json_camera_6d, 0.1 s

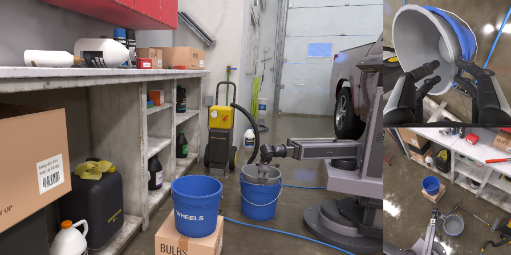R 464 317 1699, 8 71 70, -17 70 -70, 30, tips 18 -22 146, 18 24 147, -18 22 147, -18 -22 147. Camera 1004, 2 -98 -22
{"arm": {"position": [0.464, 0.317, 1.699], "rotation": [0.981, 0.065, -0.181, -0.175, 0.697, -0.695], "gripper": 0.030, "thumb": [0.018, -0.022, 0.146], "index": [0.018, 0.024, 0.147], "middle": [-0.018, 0.022, 0.147], "ring": [-0.018, -0.022, 0.147]}}

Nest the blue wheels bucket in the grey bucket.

{"arm": {"position": [0.465, 0.287, 1.693], "rotation": [0.981, 0.065, -0.182, -0.174, 0.706, -0.686], "gripper": 0.027, "thumb": [0.018, -0.021, 0.146], "index": [0.018, 0.021, 0.146], "middle": [-0.018, 0.021, 0.147], "ring": [-0.018, -0.022, 0.146]}}
